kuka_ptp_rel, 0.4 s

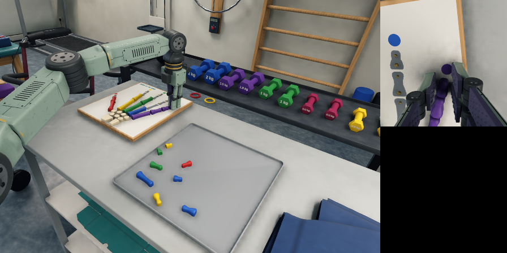R joints -34 100 90 55 82 96 -13, 887 76 40, 0 0 -100, -13 -99 0, 19. Torso joints 564. Base. Camera 212 -480 511, 68 47 -55, 59 -80 5

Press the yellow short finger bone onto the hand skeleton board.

PTP_REL {A1 0.12, A2 1.04, A3 -0.49, A4 -0.47, A5 -0.53, A6 1.05, A7 0.19}
GRIP(14.2)
